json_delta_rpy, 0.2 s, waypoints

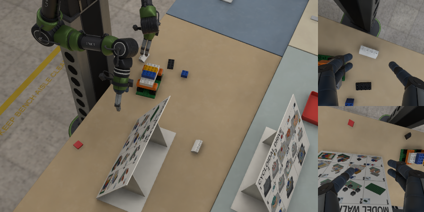R 299 -242 278, -8 2 -100, -42 90 5, 76, tips 0 -47 145, 12 46 146, -12 46 146. L 100 196 86, -15 -3 -99, -37 93 3, 83, tips 0 51 146, 12 -50 147, -12 -50 146. Base. Camera 941 -926 1536, -32 48 -82, 81 58 2

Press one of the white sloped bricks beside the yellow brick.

{"right": {"position": {"x": 11.7, "y": -56.9, "z": 25.8}, "rotation": {"roll": -1.6, "pitch": -2.6, "yaw": -16.3}, "thumb": {"thumb_x": 0.0, "thumb_y": -0.8, "thumb_z": -0.3}}, "left": {"position": {"x": -12.1, "y": -11.2, "z": -13.2}, "rotation": {"roll": -3.4, "pitch": 4.6, "yaw": -13.0}, "thumb": {"thumb_x": 0.0, "thumb_y": 0.4, "thumb_z": -0.4}, "index": {"index_x": 0.0, "index_y": 0.3, "index_z": -0.6}, "middle": {"middle_x": 0.0, "middle_y": -0.3, "middle_z": -0.1}}, "base": {"forward": -0.2, "left": -0.1, "turn_left": 0.0}}
